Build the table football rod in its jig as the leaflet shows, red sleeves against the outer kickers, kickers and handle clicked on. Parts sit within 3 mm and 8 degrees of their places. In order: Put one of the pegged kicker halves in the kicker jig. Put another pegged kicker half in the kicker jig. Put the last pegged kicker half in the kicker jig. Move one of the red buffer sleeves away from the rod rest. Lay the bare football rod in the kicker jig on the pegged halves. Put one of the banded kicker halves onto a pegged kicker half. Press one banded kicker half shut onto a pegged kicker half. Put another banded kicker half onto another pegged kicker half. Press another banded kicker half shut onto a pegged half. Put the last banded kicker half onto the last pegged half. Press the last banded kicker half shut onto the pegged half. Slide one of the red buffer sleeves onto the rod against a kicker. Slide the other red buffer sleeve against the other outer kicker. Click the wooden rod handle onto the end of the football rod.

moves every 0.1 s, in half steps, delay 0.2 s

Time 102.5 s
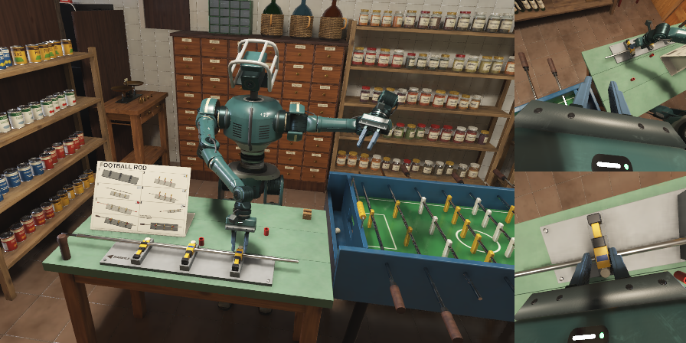C526 R496713518496594467401500512034e456641596 L609620558456574449424500565032e636625646

hold
hold
hold
hold
R500502500
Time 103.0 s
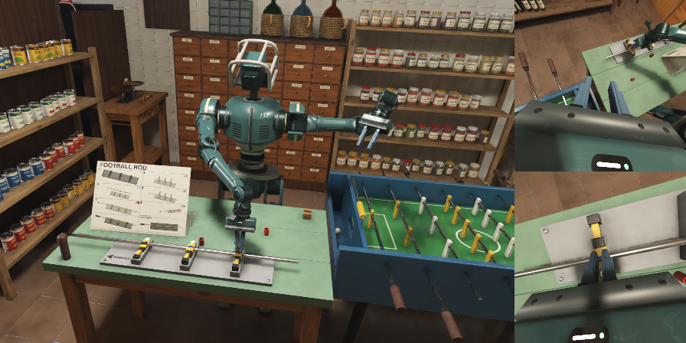C526 R496713518496594467401500512003e456641596 L609620558456574449424500565032e636625646

R500506500
R500512500
R499514501
R499510501
R500504500
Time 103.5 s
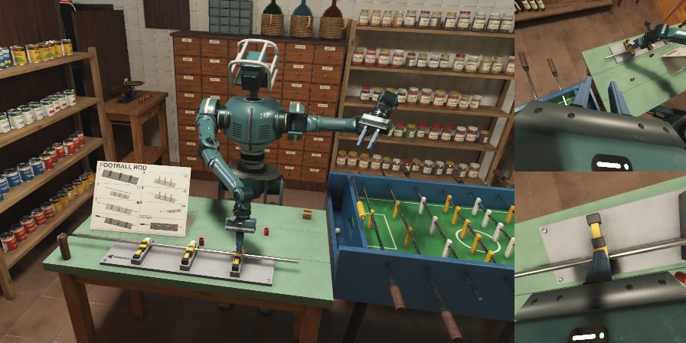C526 R496715518496594467401500512000e457642596 L609620558456574449424500565032e636625646

hold
hold
R499512501
R499520501503502500500
R497528503
R499536504504500501500
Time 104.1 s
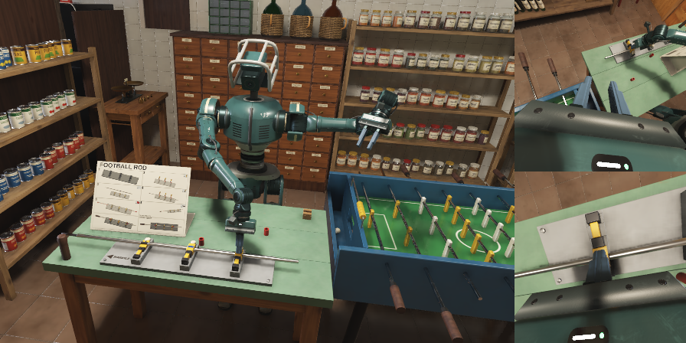C526 R496716518496594467401501512000e457642596 L609619559456574449424500565032e636625646

R498544506
R498550506506500500500
R498548506
R498546506
R499534504
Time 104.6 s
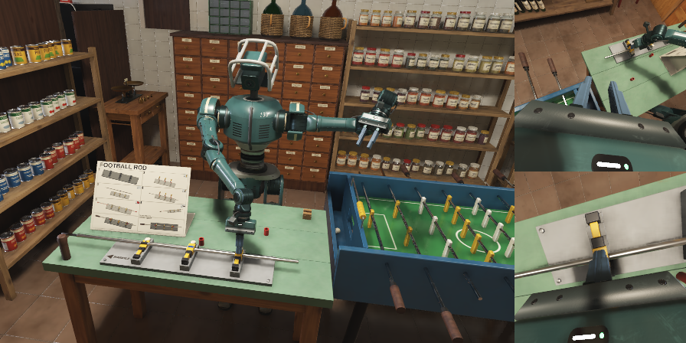C526 R496716518496594467401500513000e460644597 L609619560456574449424500565032e636625646

R499522501503500500500
R500512500500500500500
R500504500497500500500
R500502500
hold
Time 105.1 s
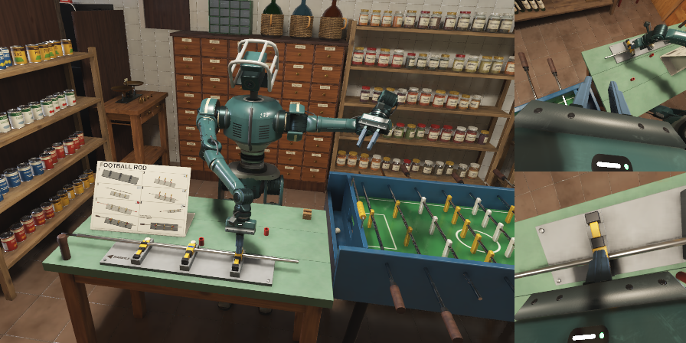C526 R496716518496594467401500513000e459643597 L609620559456574449424500565032e636625646

hold
R499488501
R498470506501498499540
R488444516501494496540
R479426532501490496540
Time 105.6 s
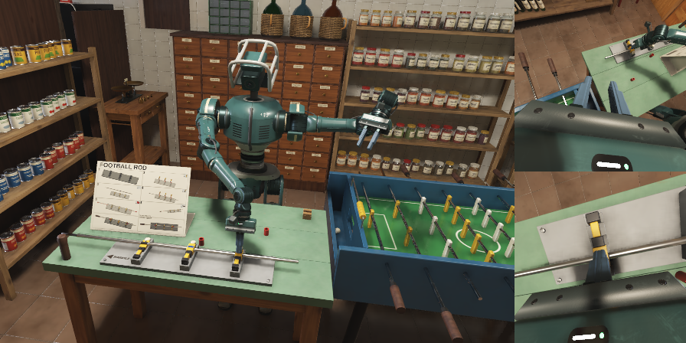C526 R496714519496594467401500513000e456642596 L609620558456574449424500565032e636625646

R466412547501486493538
R457408561502482491500e382424513
R449408570504478493500
R448416574504478493500
R444420576504476493500
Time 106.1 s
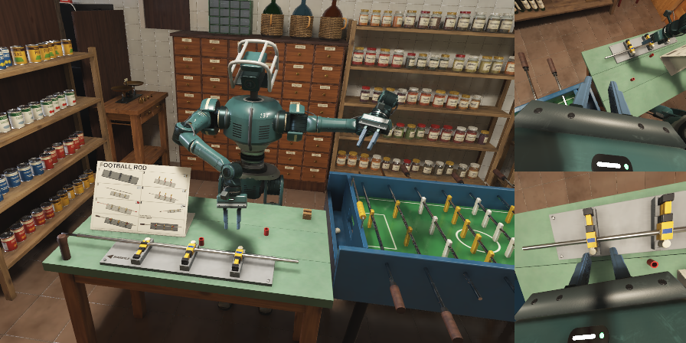C526 R487693530505595468400506500040e431625596 L609620558456574449424499565032e636625646

R437424578505474494500
R433432579504474496500
R430436579504474496500
R426440581503472497500
R423446581503472497500
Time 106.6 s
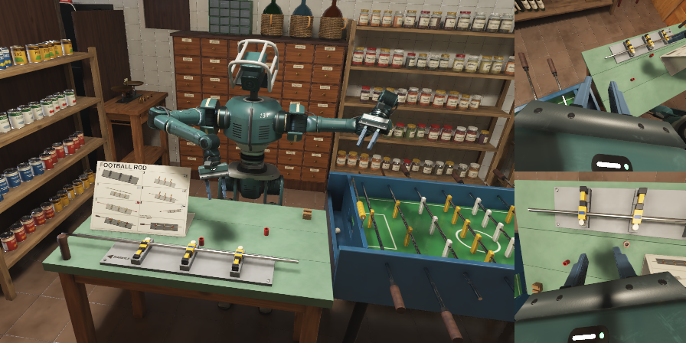C526 R470672551517595473403511478046e403614609 L609620558456574449424500565032e635625646

R420452581504472498500
R416456583503472500500e434500593
R413462583503470500500
R410470584501470501500
R407478581501472501500
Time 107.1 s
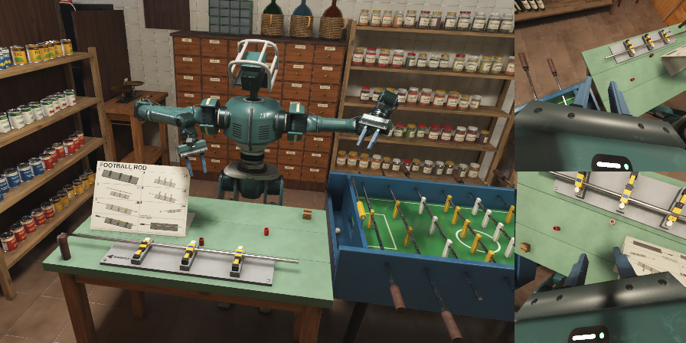C526 R448658573525595479412513454046e381613632 L609620558456574449424499565032e635625646

R403482580502472504500
R401490578502470504500
R400498577502470504500
R397506574500472506500
R395512573499472507500
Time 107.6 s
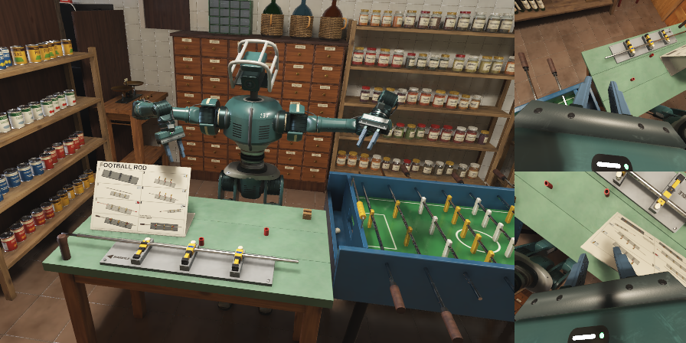C526 R422653594527595486427511433046e369621660 L609620558456574449424499565032e636625646

R395520570501472508500
R394528569501474508500
R396536566501476508500e515538574
R396542563501476508500e517540566
R396548560501476508500e518528558
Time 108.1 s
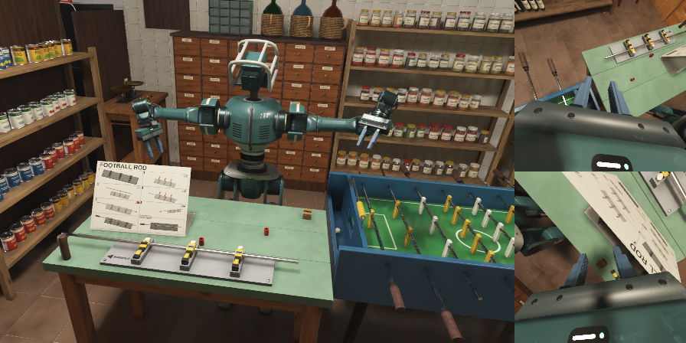C526 R394658613523597492445506417046e369631685 L609620558456574449424500565032e636625646

R399556557499478510500e519510557
R404562554499480510500
R407568551499482510500
R409576548501484508500
R413582544499484507500
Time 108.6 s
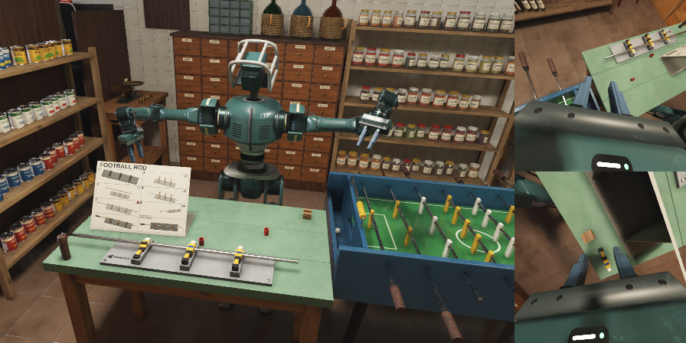C526 R367673628517598496463502407046e374637701 L609620558456574449424500565032e635625646

R420590539499486507500e508506515
R429594536501488508500e505508507
R438602531501490508500e498504496
R449608524499492507500e497504492
R464604516500494506500e492504482
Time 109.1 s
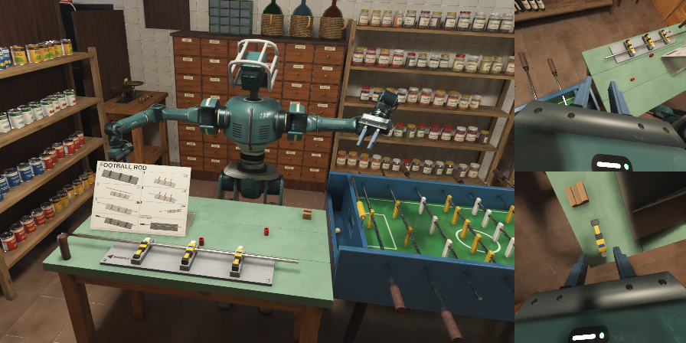C526 R345697639511599498476500403046e376638706 L609619558456574449424500565032e636625646

R476590509e492504479
R489568504
R496540502499500501500
R500518500
R500506500
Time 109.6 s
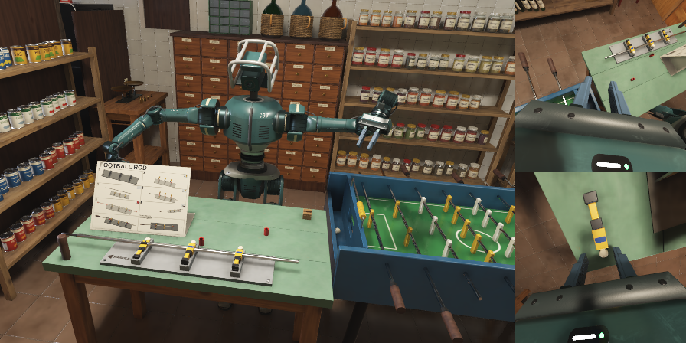C526 R338720643509600498480500402046e374639702 L609620558456574449424500565032e636625646

hold
hold
R498514496
R497528492
R497536492e487484470
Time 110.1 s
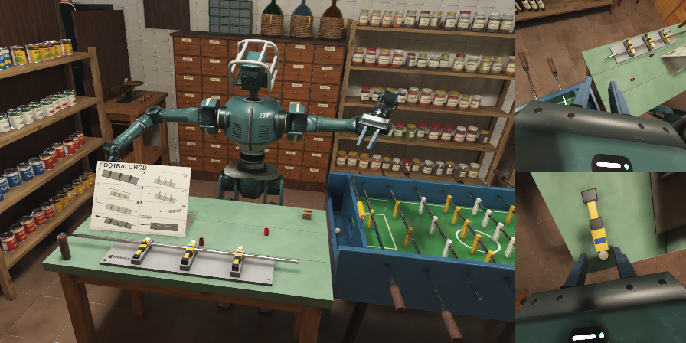C526 R338722643509600498480500402046e374639701 L609620558456574449424500565032e636625646

R497534497501500501500e488480471
R499520501e492488479
hold
hold
R500500500500500500460
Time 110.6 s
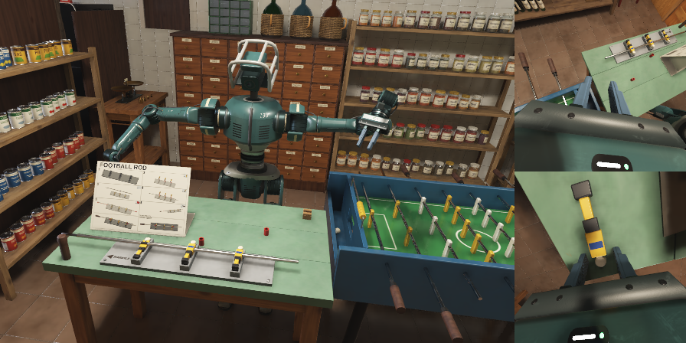C526 R338730642508600499480501402046e371636694 L609620558456574449424500565032e635625646

R500500500500500500460
R500500500500500500460
R500500500500500500466
hold
hold
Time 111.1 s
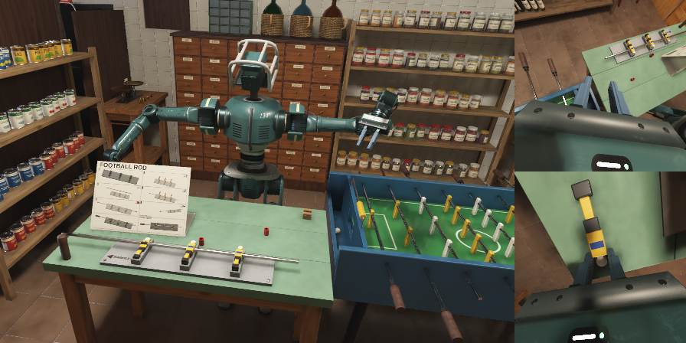C526 R338730642508600499480500402026e371636694 L609620558456574449424500565032e636625646

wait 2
R500486500
R500466500e502492513
R501438499499500499500e506488524
R501414496e512492535
R502394491499502499500e512500532
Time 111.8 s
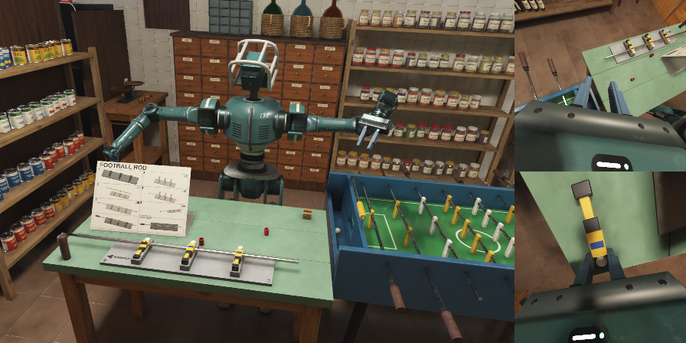C526 R338725642508600499480500402025e372635696 L609620558456574449424500565032e636625646

R502382486497504497500
R502378480497506497500
R503378476498508496500e497494495
R506378466498510496500e493500483
R510380458496512496500e487498470
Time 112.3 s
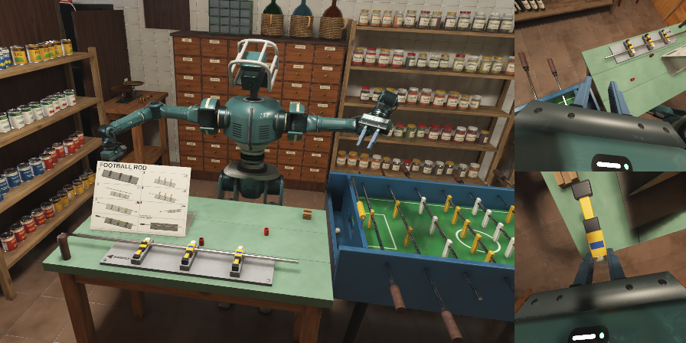C526 R338694638509599496476498403025e374633703 L609620558456574449424500565032e636625646

R515388447496516496500e485492460
R521394433496522496500e481490446
R528410420496526496500
R535424409494532498500
R545448398497536497500
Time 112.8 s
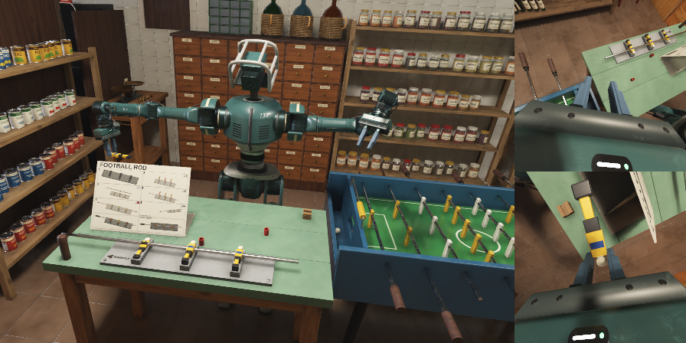C526 R342664624511599490461495408025e371632694 L609620558456574449424500565032e636625646

R553470392497540497500
R556494392497542497500
R560510393499542499500
R563526395501542499500
R562538400501540499500
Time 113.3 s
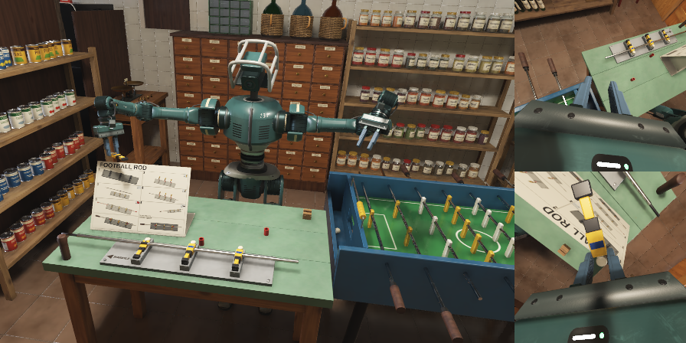C526 R355655596508598484431494428025e368627676 L609620558456574449424500565032e635625646

R562546403501540499500
R562552408501540499500e514492424
R563558414503538500500
R564560415503538500500
R563566420504538498500
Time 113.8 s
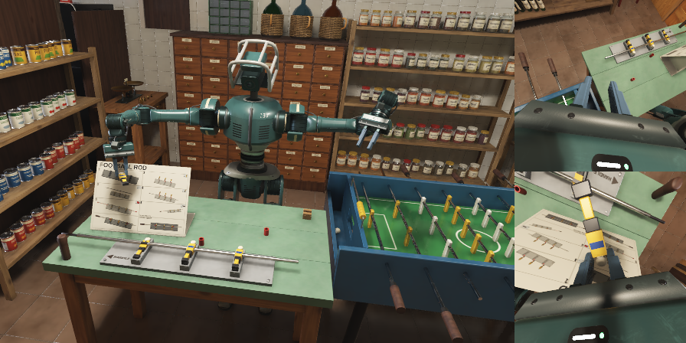C526 R373667570503599484409496458025e370626655 L609620558456574449424500565032e635625646

R560570423504536498500
R562576427504536498500
R562580430504534498500
R558588437504532498500
R553594446504530498500
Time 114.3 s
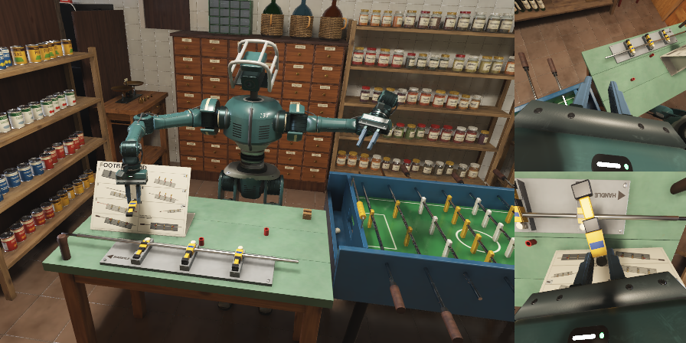C526 R391686548500599488400498491025e379629632 L609620558456574449424500565032e636625646

R539594459501522499500
R525586474501514499500
R511564488
R504542496500504500500
R499520499
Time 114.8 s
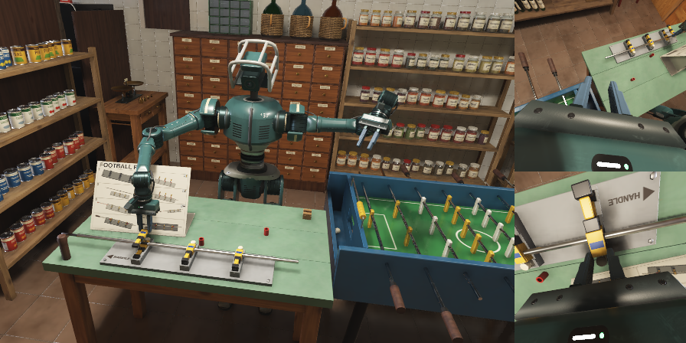C526 R402710538499600492401500511025e393639616 L609620558456574449424500565032e636625646

R500506500
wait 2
R499506501
R497514503499502501500
R497516503
R499512501
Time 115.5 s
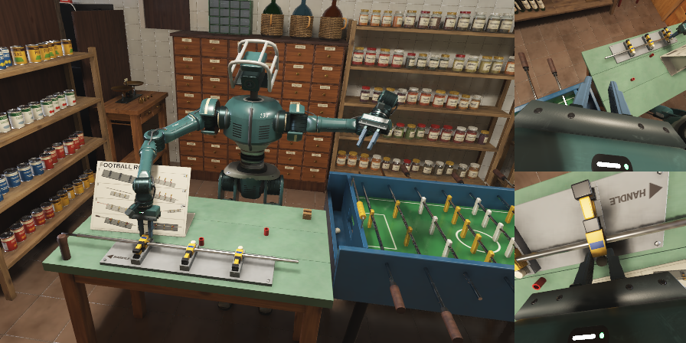C526 R402715537499600491401500513025e394642615 L609620558456574449424500565032e636625646

R500506503
R502502504
R500502497
R499502492
R500500497
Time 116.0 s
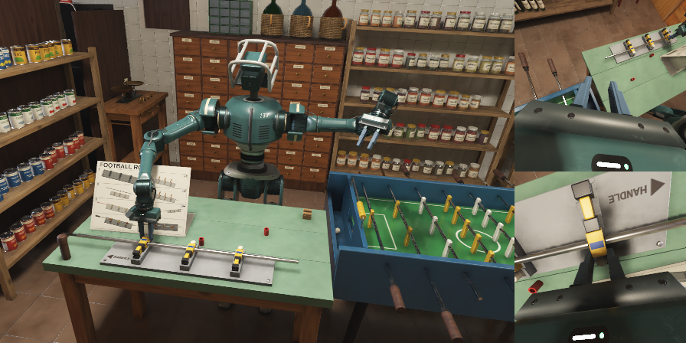C526 R402717538498600491401500513025e394643616 L609620558456574449424500565032e636625646

R501500508
R500502506
R499502499
R500504497
R500506497
